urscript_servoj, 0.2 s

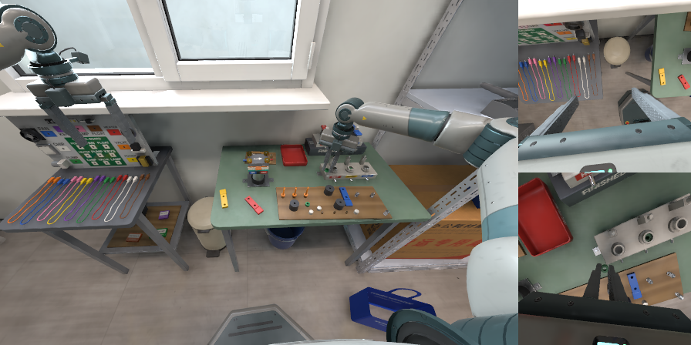R joints 91 52 -98 91 -89 82 -105, 642 -372 74, -1 1 -100, -59 -81 0, 16. L joints 109 53 -92 88 -79 103 -144, 626 394 293, 0 0 -100, 0 -100 0, 128. Torso joints 614. Base. Camera 137 -10 591, 70 -9 -71, -12 -99 0
servoj([1.5861, 0.9092, -1.7117, 1.5899, -1.5570, 1.4398, -1.8357]) # right
rq_move(223) # right
servoj([1.9020, 0.9244, -1.6078, 1.5406, -1.3779, 1.8011, -2.5070]) # left
rq_move(0) # left
set_torso([0.614])
set_base([0.000, 0.000, 0.0000])

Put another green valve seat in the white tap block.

servoj([1.5862, 0.9209, -1.7007, 1.4685, -1.5491, 1.4533, -1.9686]) # right
rq_move(229) # right
set_base([0.000, 0.000, 0.0001])
